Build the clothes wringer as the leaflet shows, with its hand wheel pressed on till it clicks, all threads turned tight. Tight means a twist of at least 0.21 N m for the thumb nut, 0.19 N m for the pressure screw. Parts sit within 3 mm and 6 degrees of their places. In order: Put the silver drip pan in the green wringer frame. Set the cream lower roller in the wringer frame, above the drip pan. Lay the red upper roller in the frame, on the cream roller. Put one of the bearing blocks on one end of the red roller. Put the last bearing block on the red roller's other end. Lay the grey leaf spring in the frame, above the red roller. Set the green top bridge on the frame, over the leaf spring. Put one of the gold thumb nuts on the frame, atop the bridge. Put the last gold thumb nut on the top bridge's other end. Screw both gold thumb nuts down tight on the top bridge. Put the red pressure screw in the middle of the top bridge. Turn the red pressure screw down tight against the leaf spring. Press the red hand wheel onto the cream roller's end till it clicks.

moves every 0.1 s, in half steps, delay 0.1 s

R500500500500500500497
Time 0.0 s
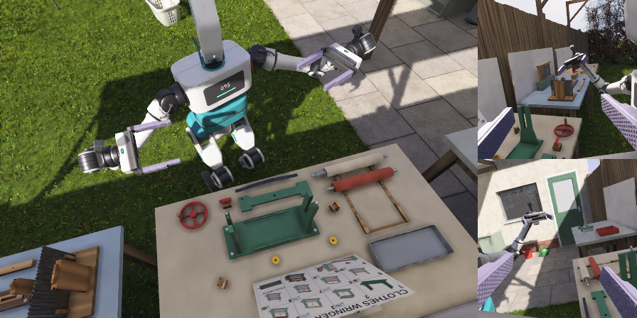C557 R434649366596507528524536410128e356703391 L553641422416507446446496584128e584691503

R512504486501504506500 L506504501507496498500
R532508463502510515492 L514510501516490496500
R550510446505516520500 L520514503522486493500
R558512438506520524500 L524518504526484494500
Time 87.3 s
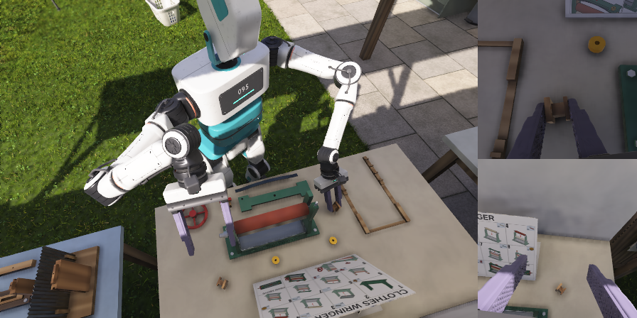C557 R471644279511579439402500482089e400632318 L581749339520587455409500459030e588647428

hold
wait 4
L500470500
L500436500
L498408499
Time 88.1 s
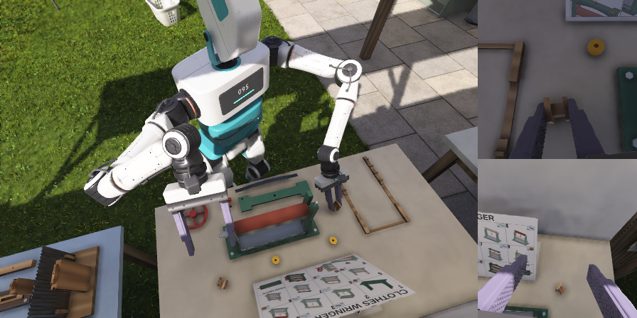C557 R471645279511579439402500482089e400632318 L582744339520587454409500459030e589646428

L497396501501502498500e507430519
L492390497501506498500e503426518
L486390496502508501500e500434519
L475394491502508501500e496442514
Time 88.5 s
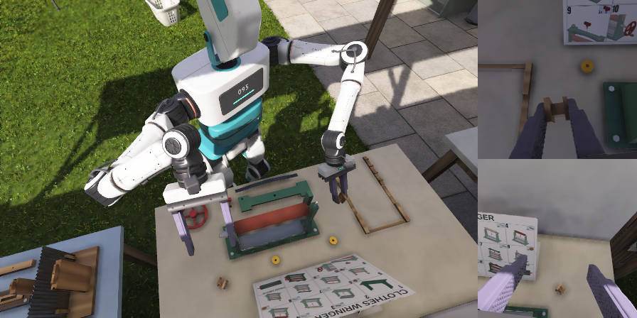C557 R471645279511579439402500482089e400632318 L580719338519587454407500462030e590629434

L465398488500508500500e490446505
L451402484500510500500e483448497
L440408479500510500500
L429418474500508500500
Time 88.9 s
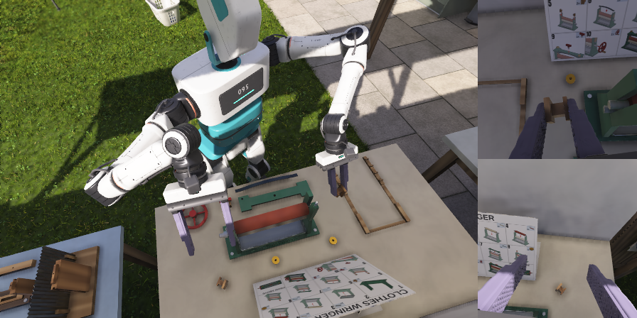C557 R471644279511579439402500482089e400632318 L570697335516587453405500469030e587617433

L423426473500508500500
L416432471500508500500
L418442472500508500500
L438480478500508500500
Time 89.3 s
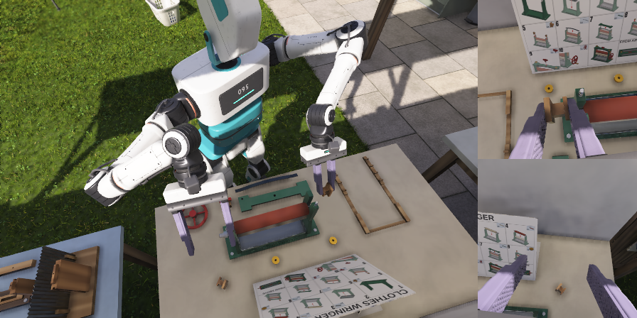C557 R471645279511579439402500482089e400632318 L552682329513587452403501474030e579610426

L464516487
L485522493499502502500
hold
L500500500
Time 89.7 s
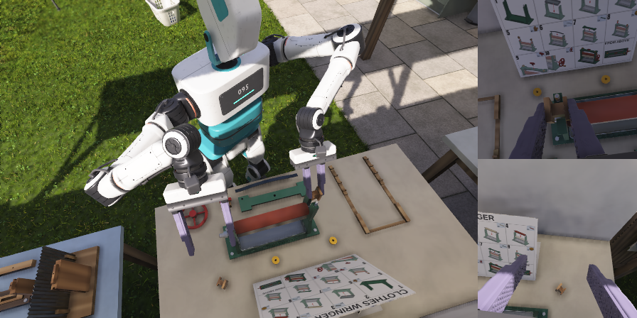C557 R471645279511579439402500482089e400632318 L547685327512587452403500477030e578611423

hold
L500502500
L503516499e500500500
L504530500
L500532500
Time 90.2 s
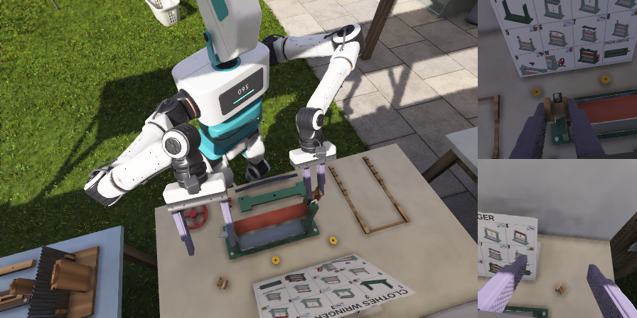C557 R471644279511579439402500482089e400632318 L548687327512587452403500477030e578612422

L496530500
L496528500
L497526501
L500516500
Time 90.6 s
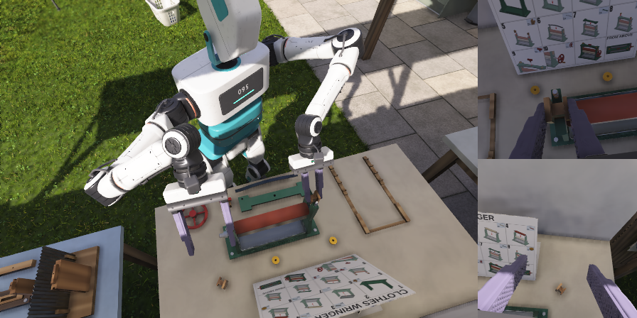C557 R471645279511579439402500482089e400632318 L547693327512587452403500477030e578615421

hold
hold
hold
L500522500
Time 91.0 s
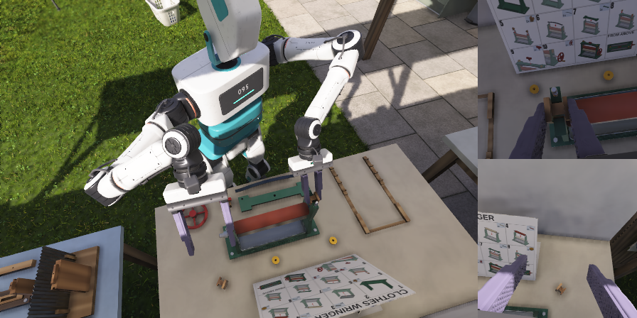C557 R471645279511579439402500482089e400632318 L547695327512587452403500477030e578615421

L500546500
L501552498
L502542501
L502524501
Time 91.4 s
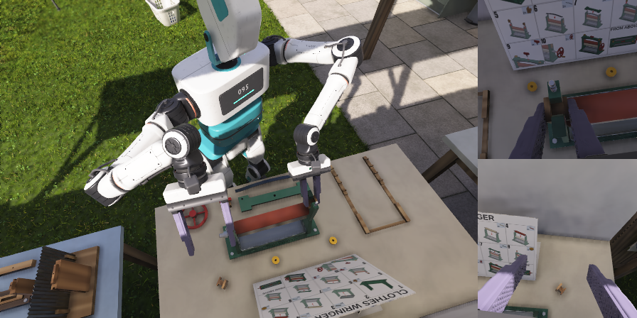C557 R471645279511579439402500482089e400632318 L547704327512587452403500477030e578620419

hold
L498502499
hold
L498502499500500500516
hold
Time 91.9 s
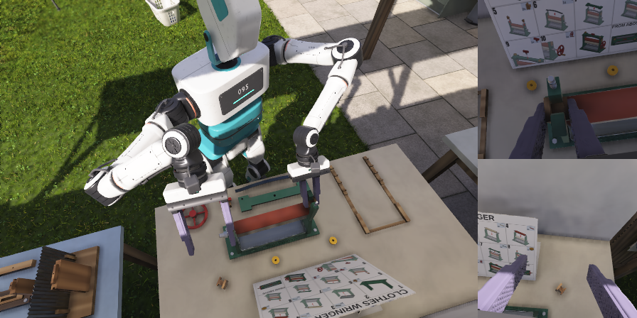C557 R471644279511579439402500482089e400632318 L547705327512587452403500476030e578621418

hold
hold
hold
hold
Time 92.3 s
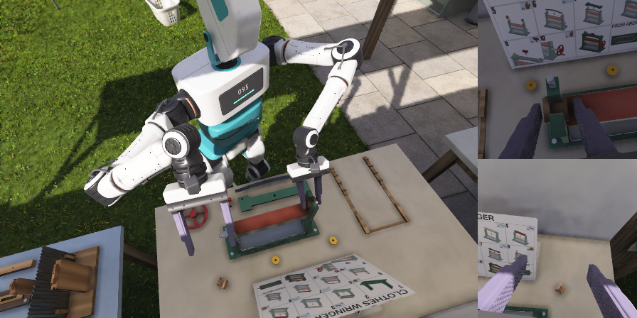C557 R471645279511579439402500482089e400632318 L547705327512587452403500477046e578621418

R498514499503490507500 L499474513
R496530495506480513495 L497446527e506460528
R493540493507474519500 L504422535e511448542
R494544491509470520492 L515410540e515448554
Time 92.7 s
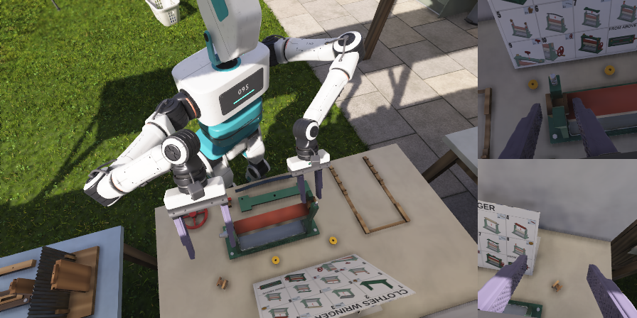C557 R470649278512581443404494472089e399633319 L547698331512587451403500477046e579617421

R494546491509470520500 L534414547502496501500
R494546491507468519496 L551426558503490499500
R495546492507468519500 L563438565503480499500
R493544493508468517497 L570450570503472499503
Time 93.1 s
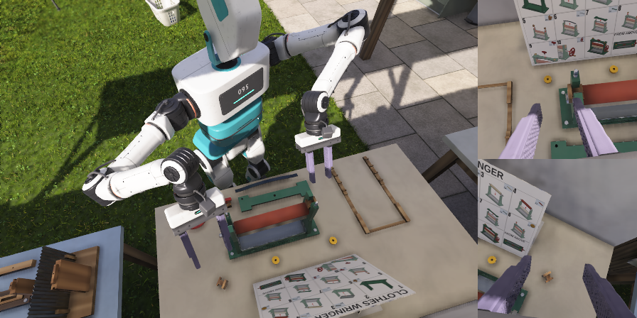C557 R469659277512586451415483450077e396636320 L555680342515587452404501472046e583607435

R494544491508468517500 L575462573503468499500
R494546491509466515496 L577470577502466497500e512482571
R494546491508466514500 L579476578502466497500e509486572
R493544493508466514497 L581480579501466498500e511496573
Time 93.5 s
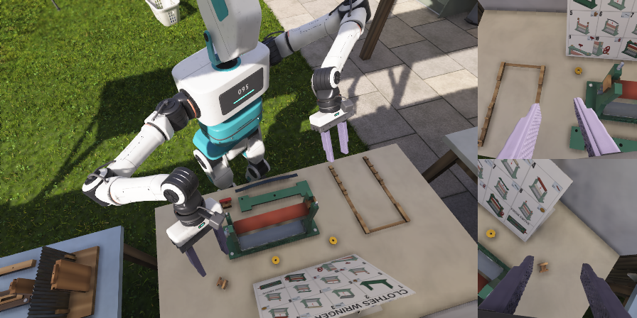C557 R467670274512591461436477427070e393639321 L573671360528587459415502447049e588603455

R493544493508466514500 L581486579499466497500
R494546491509466513497 L581490579499468494500
R494546491507466511500 L581490579499468494500
R493544493507464511496 L580488580499466494500e505514571
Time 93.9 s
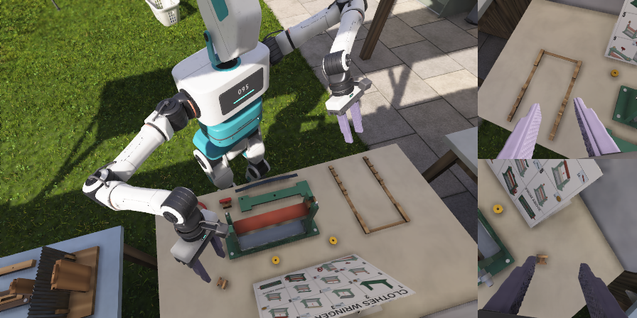C557 R466679273512594469456477413064e392640321 L589669376538586464428503430049e590604467

R495542492508464510500 L581488581497468493500e501518569
R494544491509464508497 L581490579494468494500e501526569
R495544492509464508500 L581490579494468494500e499532566
R493544493508464510496 L580490580495468492500e498536560
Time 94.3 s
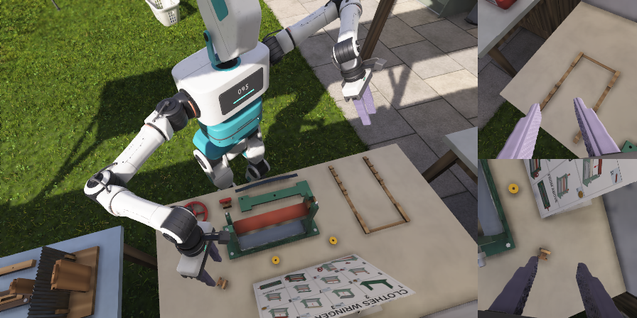C557 R464690271512597480486481403057e393642321 L609666395550582473450501413049e591611487

R495544492507464507500 L578494579494470491500e496540559
R494544491508464505500 L574504574494474491500
R493544493507462504500 L551524551496484495500
R493544493507462504500 L526540526e502540520
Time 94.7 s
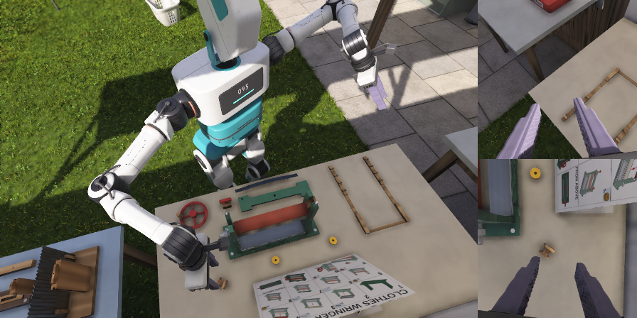C557 R463698270512599488511487401053e394643321 L622666409558579478466499406049e590619497

R494546491507464504500 L509528508e504526505
R494544491508464503500 L502510501
R494544491509464501500
R493542493509462501500
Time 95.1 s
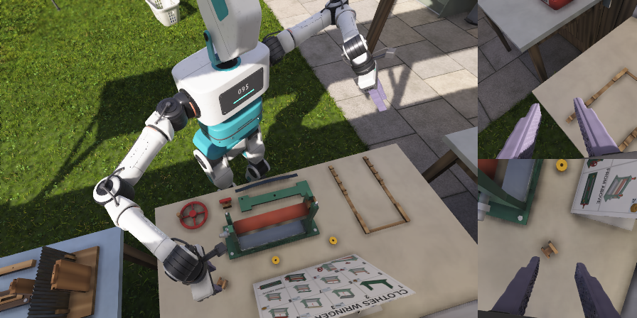C557 R461708268512599497538493408053e397646319 L624671411558579479467499406049e590625500

R493544493507462500500
R495544492507464500500
R493544493508464498500
R494542494508462498500
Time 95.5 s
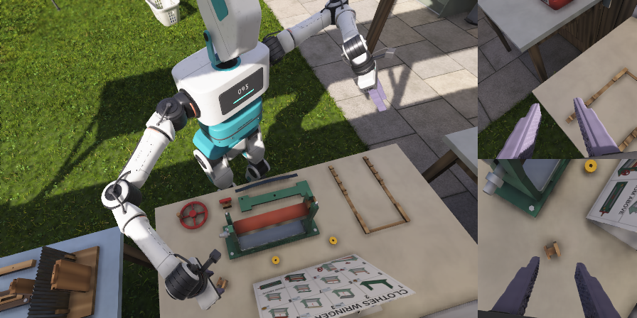C557 R460719266512599509565499424053e403650317 L624671411558579479467500406049e590625500

R494544494507462497500
R494544494508464495500
R495544497508464495500
R499544502508464495500
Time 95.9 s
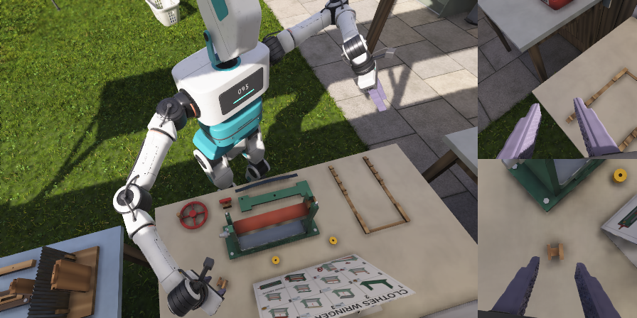C557 R459728265511598518584501445053e410654315 L624671411558579479467500406049e590625500

R501542506506472494500
R503536507505480496500
R502520504
hold
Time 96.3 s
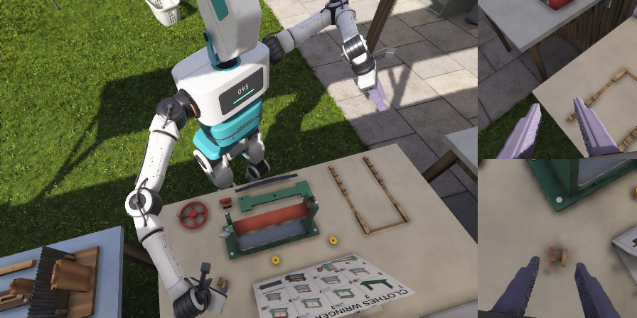C557 R459736266510597524591500459053e415657315 L624671411558579479467500406049e590625500

hold
R500500500
R500504500
R501518503
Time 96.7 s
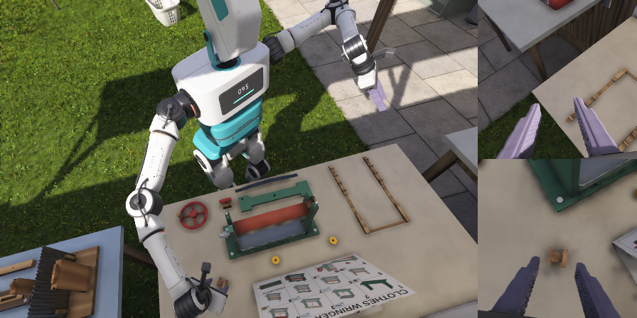C557 R459736266510597523591500459053e415657315 L624671411558579479467500406049e590625500

R503534507
R505542510
R505544510
R505540510
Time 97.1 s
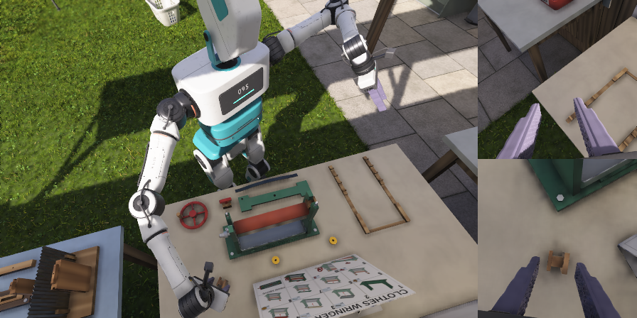C557 R460744268510597524591500459053e416661315 L624671411558579479467500406049e590625500

R504534509
R502520504
hold
hold
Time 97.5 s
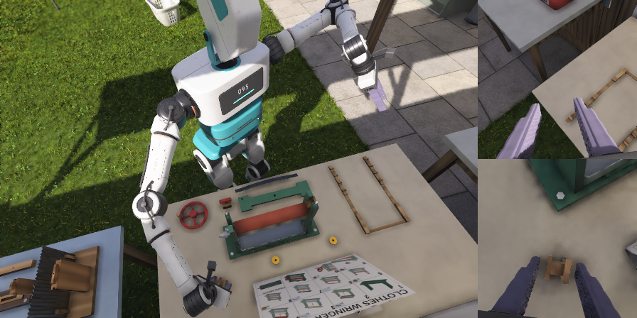C557 R460749269510597524591500459053e417663316 L624671411558579479467500406049e590625500

R500498500498500499460
R500498500498500499460
R500500500500500500460
hold
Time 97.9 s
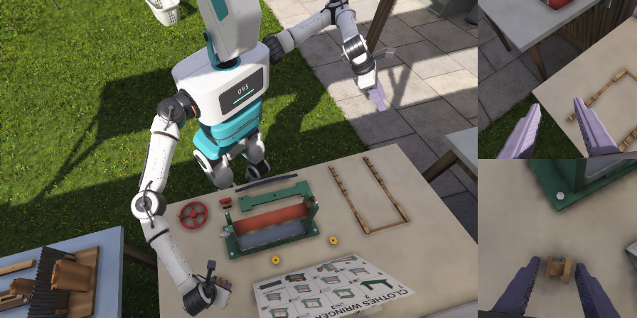C557 R460749269511597523591500459042e416663316 L624671411558579479467500406049e590625500

R500500500500500500460
R500500500500500500490
R500500500500500500490
R500500500500500500490
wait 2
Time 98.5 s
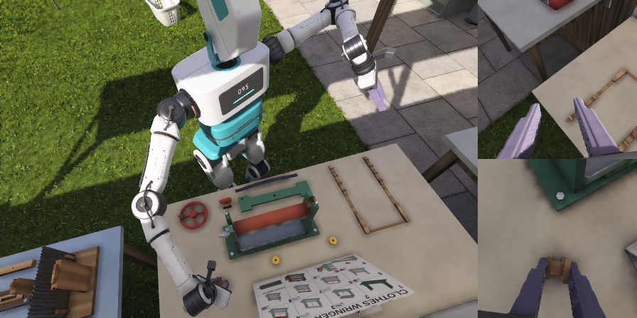C557 R460749269511597523591500459030e416663316 L624671411558579479467500406049e590625500

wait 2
R500470500
R500440500
R500420500500504500500
R500416500501510503500
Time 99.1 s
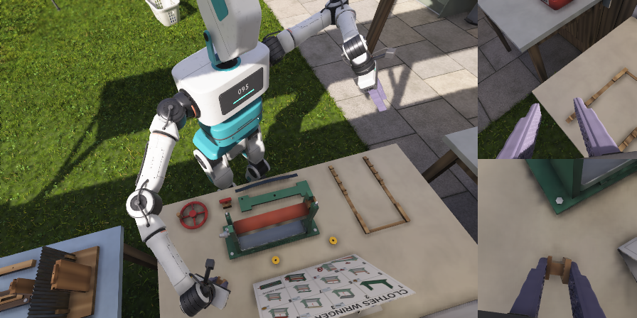C557 R461738269511597522591500458030e412658316 L624671411558579479467500406049e590625500

R500430500500520504500
R500448500497530508500
R500456500497536508500e480476502
R502456501497536508500e482476503
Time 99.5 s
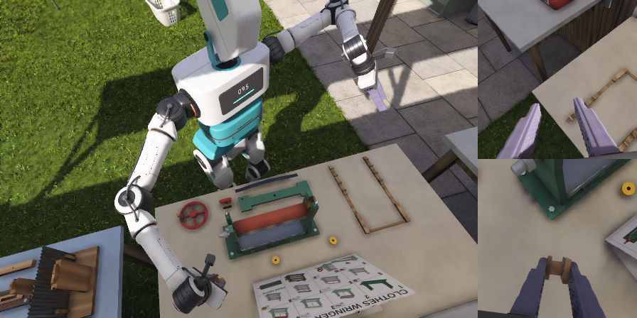C557 R461725269510598518580503440030e408652316 L624671411558579479467500406049e590625500

R501458503499536506500
R502458504499536506500
R501458503497536505500
R502458504497536505500
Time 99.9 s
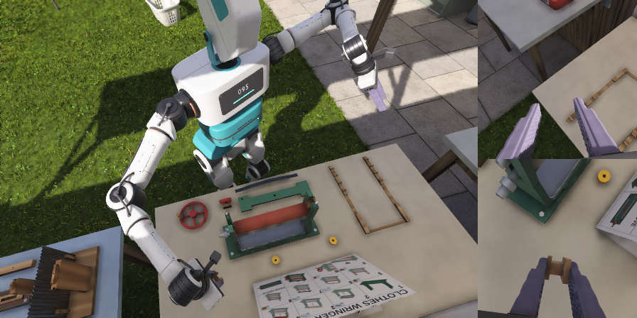C557 R461716270510599513560505420030e404649317 L624671411558579479467500406049e590625500

R502458508497538505500
R504458509497538505500
R504458509497536505500
R504460509498536503500
